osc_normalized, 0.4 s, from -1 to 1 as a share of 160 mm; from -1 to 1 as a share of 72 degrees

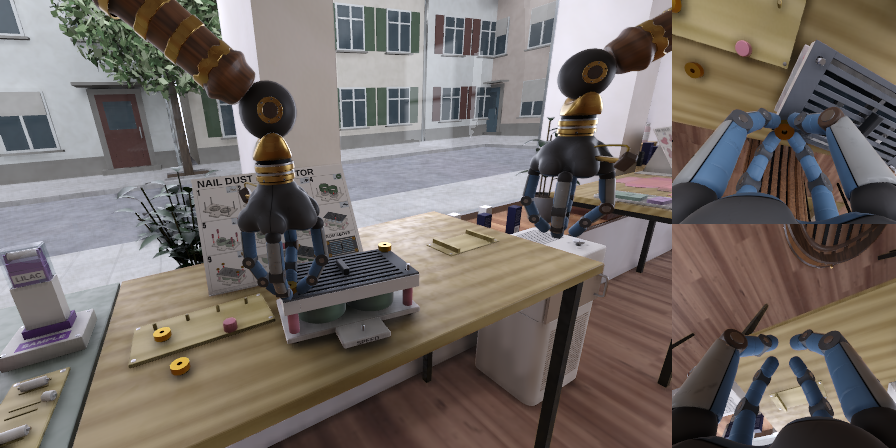R 314 -477 147, 0 0 -100, 94 33 0, 30, tips 0 -25 178, 25 0 179, 0 25 178, -25 0 179. L 480 54 114, 0 0 -100, 84 -54 0, 22, tips 0 21 178, 20 0 178, 0 -21 178, -22 0 178. Base. Camera 8 219 378, 83 -47 -31, -51 -86 -6

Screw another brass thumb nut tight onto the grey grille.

[-0.001, -0.005, -0.002, 0.000, 0.000, 0.000, 0.69, 0.000, 0.000, 0.000, 0.000, 0.000, 0.000, 0.000, 0.000, 0.000, 0.000, 0.000, 0.000, -0.004, -0.002, -0.004, 0.000, -0.001, -0.231, 0.74, 0.000, 0.062, 0.026, 0.091, -0.008, 0.045, -0.002, -0.094, 0.043, -0.083, 0.009, 0.041, 0.000, 0.000, 0.000]
